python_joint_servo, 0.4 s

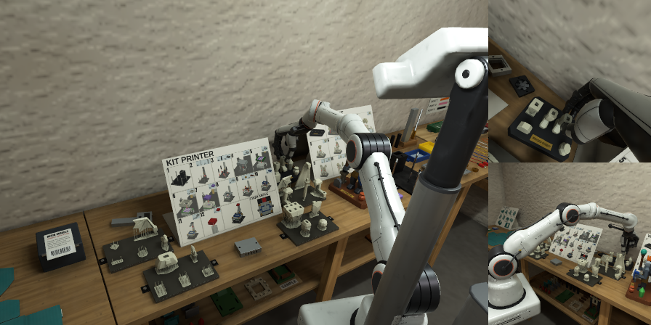R joints 5 52 51 10 55 -56, 882 6 105, 0 -1 -100, 91 41 0, 18, tips 21 47 176, 33 86 177, 9 85 178, -15 61 79, -31 59 72. Torso joints 441. Base. Camera -382 518 853, 83 -22 -51, -22 -97 6
arm.servo_j([0.095, 0.902, 0.890, 0.167, 0.952, -0.983])
arm.gripper.move(0.018)
arm.move_thumb(0.021, 0.047, 0.176)
arm.move_index(0.033, 0.086, 0.177)
arm.move_middle(0.009, 0.085, 0.178)
arm.move_ring(-0.015, 0.061, 0.079)
arm.move_little(-0.031, 0.059, 0.072)
torso.move(0.441)
base.move(0.000, 0.000, 0.000)

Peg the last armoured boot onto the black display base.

arm.servo_j([0.094, 0.905, 0.891, 0.170, 0.947, -0.982])
arm.gripper.move(0.003)
arm.move_thumb(0.023, 0.068, 0.170)
arm.move_index(0.031, 0.076, 0.174)
arm.move_middle(0.008, 0.075, 0.174)
arm.move_little(-0.030, 0.059, 0.072)
